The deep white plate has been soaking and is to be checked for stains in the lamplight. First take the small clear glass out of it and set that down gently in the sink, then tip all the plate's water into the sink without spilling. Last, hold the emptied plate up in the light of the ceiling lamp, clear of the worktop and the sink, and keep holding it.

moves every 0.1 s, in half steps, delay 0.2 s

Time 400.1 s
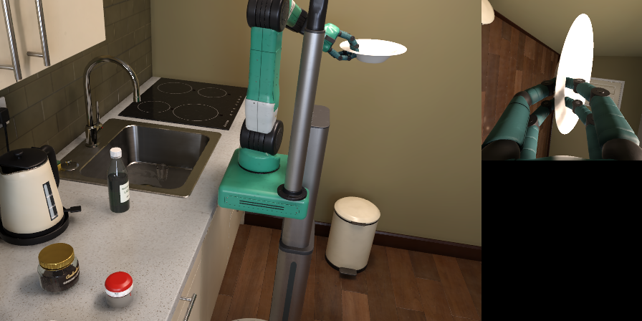C528 R605590642589542516542409508000t519494646i518507646m482507647r482493647e522548562

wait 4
Ri501461467m501459468r501537474
Ri501461467m501459468r501537474
Ri501461467m501459468r501537474
Ri501461467m501459468r501537474
Ri501461467m501459468r501537474
Ri501461467m501459468r501537474
Ri501461467m501459468r501537474
Ri501461467m501459468r501537474
Ri501461467m501459468r501537474
Ri501461467m501459468r501537474
Ri501461467m501459468r501537474
Ri501461467m501459468r501537474
Ri501461467m501459468r501537474
Ri501461467m501459468r501537474
Ri501461467m501459468r501537474
Ri501461467m501459468r501537474
Ri501461467m501459468r501537474
Ri501461467m501459468r501537474
Ri501461467m501459468r501537474
Ri501461467m501459468r501537474
Ri501461467m501459468r501537474
Ri501461467m501459468r501538474
Ri501461467m501459468r501538474
Ri501461467m501459468r501538474
Ri501461467m501459468r501537474
Ri501461467m501459468r501537474
Ri501461467m501459468r501538474
Ri501461467m501459468r501538474
Ri501461467m501459468r501538474
Ri501461467m501459468r501538474
Ri501461467m501459468r501538474
Ri501461467m501459468r501538474
Ri501461467m501459468r501538474
Ri501461467m501459468r501538474
Ri501461467m501459468r501538474
Ri501461467m501459468r501538474
Ri501461467m501459468r501538474
Ri501461467m501459468r501538474
Ri501461467m501459468r501538474
Ri501461467m501459468r501538474
Ri501461467m501459468r501538474
Ri501461467m501459468r501538474
Ri501461467m501459468r501538474
Ri501461467m501459468r501538474
Ri501461467m501459468r501538474
Ri501461467m501459468r501538474
Ri501461467m501459468r501538474
Ri501461467m501459468r501538474
Ri501461467m501459468r501538474
Ri501461467m501459468r501538474
Ri501461467m501459468r501538474
Ri501461467m501459468r501538474
Ri501461467m501459468r501538474
Ri501461467m501459468r501538474
Ri501461467m501459468r501538474
Ri501461467m501459468r501538474
Ri501461467m501459468r501538474
Ri501461467m501459468r501538474
Ri501461467m501459468r501538474
Ri501461467m501459468r501538474
Ri501461467m501459468r501538474
Ri501461467m501459468r501538474
Ri501461467m501459468r501538474
Ri501461467m501459468r501538474
Ri501461467m501459468r501538474
Ri501461467m501459468r501538474
Rt499521489i501461468m501459469r501538474
Ri501461468m501459469r502538474
Ri501461468m501459469r502538474
Ri501461467m501459468r502538474
Ri501461467m501459468r502538474
Ri501461467m501459468r502538474
Ri501461467m501459468r502538474
Ri501461467m501459468r502538474
Ri501461467m501459468r502538474
Ri501461467m501459468r502538474
Ri501461468m501459468r502538474
Ri501461468m501459468r502538474
Ri501461468m501459469r502538474
Ri501461468m501459469r502538474
Ri501461468m501459468r502538474
Ri501461468m501459468r502538474
Ri501461468m501459468r502538474
Ri501461468m501459469r502538474
Ri501461468m501459469r502538474
Ri501461468m501459468r502538474
Ri501461468m501459468r502538474
Ri501461468m501459468r502538474
Ri501461468m501459469r502538474
Ri501461468m501459469r502538474
Ri501461468m501459469r502538474
Ri501461468m501459468r502538474
Ri501461468m501459468r502538474
Ri501461468m501459468r502538474
Ri501461468m501459469r502538474
Ri501461468m501459469r502538474
Ri501461468m501459469r502538474
Ri501461468m501459468r502538474
Ri501461468m501459468r502538474
Ri501461468m501459468r502538474
Ri501461468m501459469r502538474
Ri501461468m501459469r502538474
Ri501461468m501459469r502538474
Ri501461468m501459468r502538474
Ri501461468m501459468r502538474
Ri501461468m501459468r502538474
Ri501461468m501459469r502538474
Ri501461468m501459469r502538474
Ri501461468m501459469r502538474
Ri501461468m501459468r502538474
Ri501461468m501459468r502538474
Ri501461468m501459468r502538474
Ri501461468m501459469r502538474
Ri501461468m501459469r502538474
Ri501461468m501459469r502538474
Ri501461468m501459468r502538474
Ri501461468m501459468r502538474
Ri501461468m501459468r502538474
Ri501461468m501459469r502538474
Ri501461468m501459469r502538474
Ri501461468m501459469r502538474
Ri501461468m501459468r502538474
Ri501461468m501459468r502538474
Ri501461468m501459468r502538474
Ri501461468m501459469r502538474
Ri501461468m501459469r502538474
Ri501461468m501459469r502538474
Ri501461468m501459468r502538474
Ri501461468m501459468r502538474
Ri501461468m501459469r502538474
Ri501461468m502459469r502538474
Ri501461468m502459469r502538474
Ri501461468m502459468r502538474
done
